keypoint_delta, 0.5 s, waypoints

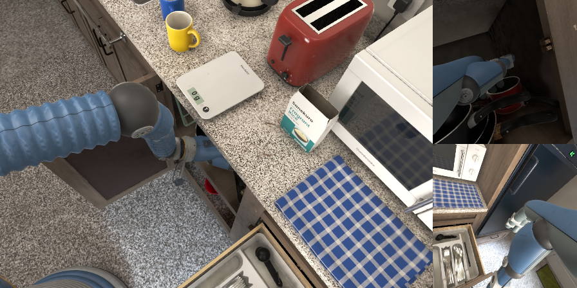R -3 538 -146, 0 100 0, 99 0 -15, 154, tips 26 -17 196, 37 167 199, 7 168 200, -22 168 194. L 118 1115 443, 52 85 -9, -82 47 -32, 0, tips 107 -152 127, 41 -130 168, 8 -135 178, -24 -126 169. Camera 1237, 2 90 44, 100 -3 0

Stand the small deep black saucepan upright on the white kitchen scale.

R500500500 L504500496498500501505496504i500500500m500500500r500500500
